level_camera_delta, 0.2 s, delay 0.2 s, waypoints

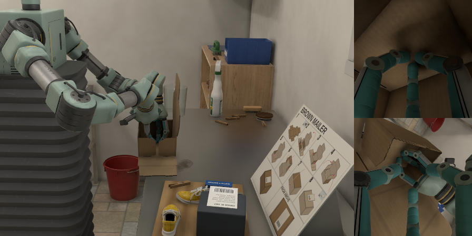R -103 477 1461, -3 66 75, -10 -75 66, 44, tips 0 -29 147, 26 15 146, -26 15 147. L -66 589 1576, 6 99 -15, 9 15 98, 10, tips 0 12 145, 11 -7 146, -12 -7 147. Base. Camera 1487, 1 30 95, 100 -2 0

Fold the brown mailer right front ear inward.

R486484460496503488501t500499500i500500500m500500499 L499508503500500500513t500520507i500500501m499500499 B500499500
